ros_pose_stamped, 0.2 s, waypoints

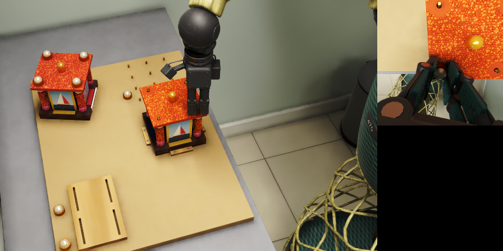R 575 -149 162, 0 2 -100, -11 -99 -2, 21. Camera 691 693 1077, -7 -64 -76, -99 11 0
pose: {position: {x: 0.5746, y: -0.1486, z: 0.1624}, orientation: {x: -0.999, y: 0.053, z: 0.002, w: 0.008}}
gripper: {position: 0.0212}

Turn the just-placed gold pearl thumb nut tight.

pose: {position: {x: 0.5737, y: -0.1498, z: 0.1623}, orientation: {x: -0.953, y: 0.304, z: 0.004, w: 0.000}}
gripper: {position: 0.0158}
